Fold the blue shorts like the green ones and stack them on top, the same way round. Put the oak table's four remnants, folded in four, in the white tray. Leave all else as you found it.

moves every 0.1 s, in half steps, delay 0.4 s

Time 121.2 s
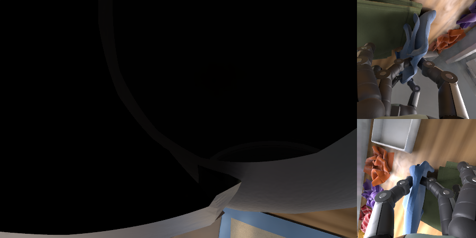C535 R570586358545579542504546411003t500488646i523577645m500509647r477577645e501499266 L539584363555574540491458590003t500508644i523422645m500488645r477422645e441502371

R493512473 L490512476
R491514475 L491514475
R491514475503500500500 L491512475501498501500
R491514475 L491512475
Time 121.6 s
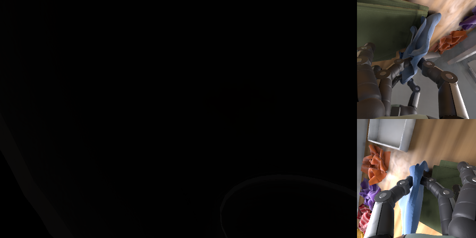C535 R569589353545579543504546411003t500488646i523577645m500509647r477577645e502500262 L538586358554574541491457590003t500508644i523422645m500488645r477422645e442504368

R493514473503498500500 L491514475
R494514475 L491514475501498499500
R493514476503498500500 L491514475503498497500
R491512475 L491514475504498499500e506528475
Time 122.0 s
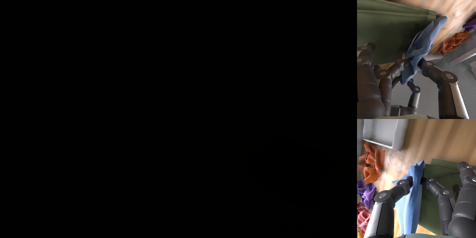C535 R568592348544578544504547412003t500488646i523577645m500509647r477577645e503501256 L537589353553574542490456589003t500508644i523422645m500488645r477422645e443506363

R491514475503498500500 L491514475e503528475
R493512476 L491512475e500524475
R490514473e501520473 L491512475503498500500e501526470
R491518472503498500500e500530466 L493512473e499538476
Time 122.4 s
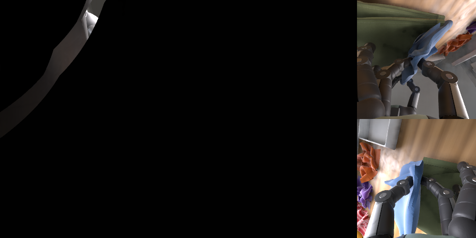C535 R567596342544578546505549413003t500488646i523577645m500509647r477577645e504502250 L536593347553573544489455588003t500508644i523422645m500488645r477422645e444510358

R491522472e499528467 L493512473501498499500e496548487
R493524476503500500500e499520479 L493510479501498499500t500476486i500501500m500535479r500502501e496542493
R494524480503500500500 L493508487t500479489m500531483e496530493
R494522486 L497504494t500479488m500532482r500501500e497518497
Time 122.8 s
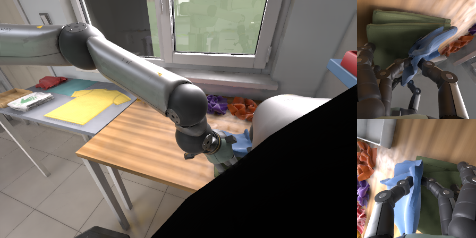C535 R565597337544577547506550413003t500488646i523577645m500509647r477572647e504504244 L534596341552572546489453587003t500508644i523423645m500488645r477422645e444515353

L499500499501500499500t500478487i500499500m500533481
Lt500477487m500534480r500499500
hold
Lt500476486m500535479
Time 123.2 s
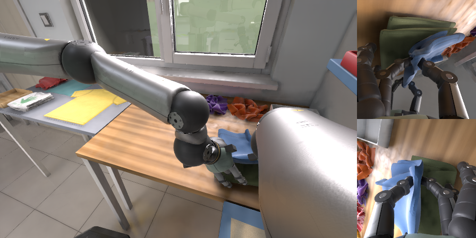C535 R565598333544576548507550414003t500488646i523577645m500509647r477563650e504506239 L533598337552571546488452587003t500509645i523424646m500488646r477423646e443523351

Lm500536478
L500500503t500475485m500536477
Lm500537477
Lt500474484m500538476
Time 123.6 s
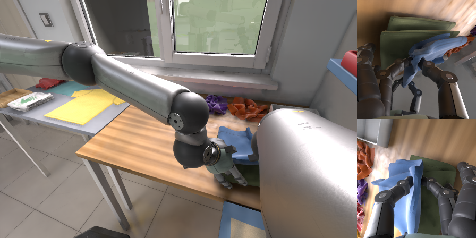C535 R565598333544576548507550414003t500488646i523577645m500509647r477563650e504506238 L533598337553571547487452587003t500509645i523423645m500488645r477422645e443524351

R496520496 L500498500m500538475
Lt500473483m500539474
hold
Lt500472482m500540473
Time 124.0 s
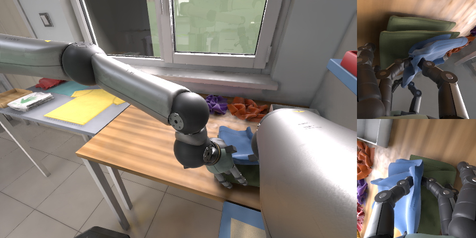C535 R565598333544576548506550414003t500488646i523577645m500509647r477563650e504506238 L534599337553571547487452587003t500509645i523423646m500489645r477423646e443524351

Lm500541472
Lt500471482
hold
hold
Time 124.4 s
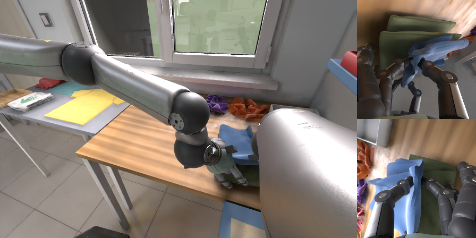C535 R565598333544576548506550414003t500488646i523577645m500509647r477563650e504506238 L534598337553571547487452587003t500509645i523423646m500489645r477423646e443524351

hold
hold
hold
hold
hold
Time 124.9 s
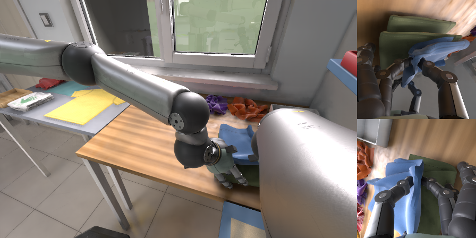C535 R565598333544576547506550414003t500488646i523577645m500509647r477563649e504506239 L534598337553571547487452587003t500509645i523423646m500489645r477423646e443524351

hold
hold
hold
hold
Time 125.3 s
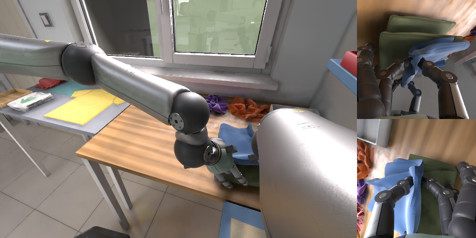C535 R565598333544576547506550414003t500488646i523577645m500509647r477564649e504506239 L534598337553571547487452587003t500509645i523423646m500489645r477423646e443524351

hold
hold
hold
hold
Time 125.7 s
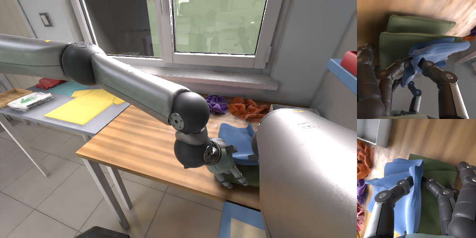C535 R565598333544576547506550414003t500488646i523577645m500509647r477564649e504506239 L534598337553571547487452587003t500509645i523423646m500489645r477423646e443524351

hold
hold
hold
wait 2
R496512496
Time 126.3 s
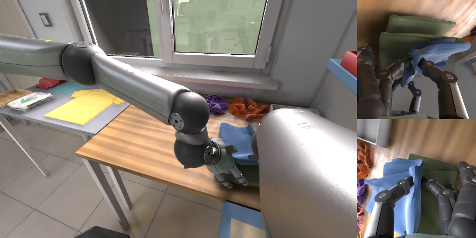C535 R565598333544576547506550414003t500488646i523577645m500509647r477564649e504506239 L534598337553571547487452587003t500509645i523423646m500489645r477423646e443524351

R496506496
R496500496
R496496496
hold
hold
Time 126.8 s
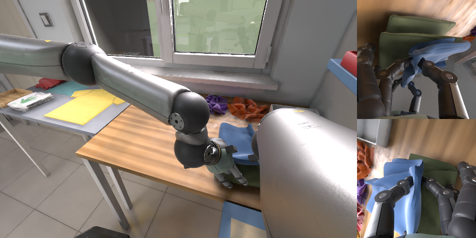C535 R565598333544576548506550414003t500488646i523577645m500509647r477565649e504506238 L534598337553571547487452587003t500509645i523423646m500489645r477423646e443524351

Rt500530481m500458469
Rt500525486i500498501m500464477r500499501 L496498501500500500500
Rt500519491i500496502m500472485r500496502
Rt500517492i500498501m500475487r500498501 L496498501
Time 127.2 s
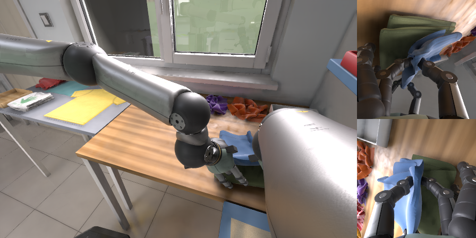C535 R565598332543576548506551414003t500488646i523577645m500509647r477575646e504505237 L534599337553571547487452587003t500509645i523423646m500489645r477423646e443524351

Rr500500499
R497498503i500502499r500501499
Rr500502499
hold
